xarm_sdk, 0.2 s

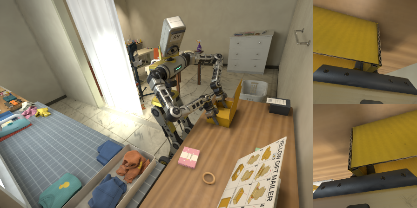R 451 -59 22, 48 2 -88, -4 100 0, 9. L 440 180 22, 49 3 -87, -5 100 0, 10. Base. Camera 709 -953 773, -59 62 -52, 78 61 -15
right.set_servo_cartesian([450.7, -59.2, 21.9, -179.9, 28.9, -177.6])
right.set_gripper_position(73)
left.set_servo_cartesian([440.4, 180.4, 22.5, 179.7, 29.6, -177.3])
left.set_gripper_position(76)
base.move(0.0, 0.0, 0.0)

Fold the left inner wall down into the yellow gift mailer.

right.set_servo_cartesian([451.4, -58.0, 17.8, -180.1, 30.0, -177.8])
right.set_gripper_position(68)
left.set_servo_cartesian([441.0, 178.3, 6.4, 180.1, 29.9, -177.2])
left.set_gripper_position(65)
